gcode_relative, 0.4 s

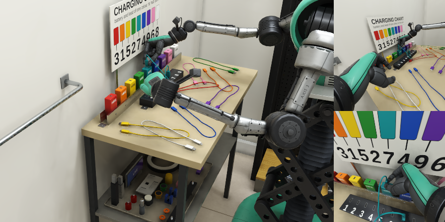R 675 -19 110, 7 63 -77, 100 -3 7, 0, tips 17 39 124, 15 60 127, 7 45 62, -10 43 56, -22 42 51. L 458 303 164, 7 -61 -79, -79 45 -42, 14, tips 15 -26 125, 15 -67 125, 6 -44 75, -10 -40 66, -22 -39 59. Base. Camera 1 1328 744, 34 -80 -50, -91 -42 4

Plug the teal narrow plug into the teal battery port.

T1 G91 G1 X-0.9 Y-0.6 Z-2.1 A-0.3 B0.0 C0.3 S0.0
T1 M100 (thumb) -2.4 -0.1 0.4
T2 G91 G1 X0.0 Y0.0 Z0.0 A0.0 B0.0 C0.0 S14.2
